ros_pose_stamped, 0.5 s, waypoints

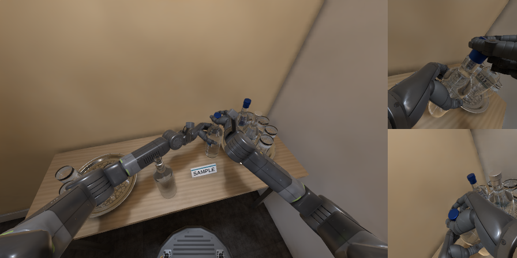R 538 -92 280, 69 62 -37, 67 -74 0, 9, tips 16 30 123, 17 60 123, 6 49 65, -10 42 56, -22 42 51. L 530 -103 151, -9 -87 -48, -99 11 -1, 65, tips 15 -6 124, 22 -86 125, 5 -86 125, -11 -86 122, -27 -83 109. Base. Head 0 47. Camera 75 -1 699, 67 0 -74, 0 -100 0
right_pose: {position: {x: 0.5375, y: -0.0924, z: 0.2796}, orientation: {x: -0.773, y: -0.297, z: -0.524, w: 0.200}}
right_gripper: {position: 0.0091}
right_thumb: {thumb_x: 0.0159, thumb_y: 0.0299, thumb_z: 0.1229}
right_index: {index_x: 0.0168, index_y: 0.0596, index_z: 0.1234}
right_middle: {middle_x: 0.0061, middle_y: 0.0485, middle_z: 0.0647}
right_ring: {ring_x: -0.0097, ring_y: 0.0418, ring_z: 0.0561}
right_little: {little_x: -0.0219, little_y: 0.0418, little_z: 0.0508}
left_pose: {position: {x: 0.5301, y: -0.1028, z: 0.1510}, orientation: {x: 0.571, y: -0.643, z: 0.345, w: 0.376}}
left_gripper: {position: 0.0654}
left_thumb: {thumb_x: 0.0154, thumb_y: -0.0057, thumb_z: 0.1245}
left_index: {index_x: 0.0222, index_y: -0.0856, index_z: 0.1254}
left_middle: {middle_x: 0.0051, middle_y: -0.0865, middle_z: 0.1255}
left_ring: {ring_x: -0.0112, ring_y: -0.0865, ring_z: 0.1216}
left_little: {little_x: -0.0272, little_y: -0.0829, little_z: 0.1090}
base: {forward: 0.0000, left: 0.0000, turn_left: 0.000}
head: {pan: -0.001, tilt: 0.821}

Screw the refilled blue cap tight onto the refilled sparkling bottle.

right_pose: {position: {x: 0.5318, y: -0.0969, z: 0.2807}, orientation: {x: -0.765, y: -0.321, z: -0.515, w: 0.215}}
right_gripper: {position: 0.0364}
right_thumb: {thumb_x: 0.0150, thumb_y: 0.0128, thumb_z: 0.1239}
right_index: {index_x: 0.0149, index_y: 0.0825, index_z: 0.1252}
right_middle: {middle_x: 0.0061, middle_y: 0.0455, middle_z: 0.0711}
right_ring: {ring_x: -0.0097, ring_y: 0.0403, ring_z: 0.0621}
right_little: {little_x: -0.0210, little_y: 0.0395, little_z: 0.0559}
left_pose: {position: {x: 0.5283, y: -0.1010, z: 0.1425}, orientation: {x: 0.575, y: -0.641, z: 0.340, w: 0.377}}
left_gripper: {position: 0.0505}
left_thumb: {thumb_x: 0.0153, thumb_y: -0.0547, thumb_z: 0.1135}
left_index: {index_x: 0.0202, index_y: -0.0587, index_z: 0.1211}
left_middle: {middle_x: 0.0047, middle_y: -0.0714, middle_z: 0.1235}
left_ring: {ring_x: -0.0111, ring_y: -0.0790, ring_z: 0.1210}
left_little: {little_x: -0.0272, little_y: -0.0835, little_z: 0.1089}
base: {forward: -0.0002, left: 0.0002, turn_left: 0.000}
head: {pan: 0.000, tilt: 0.820}
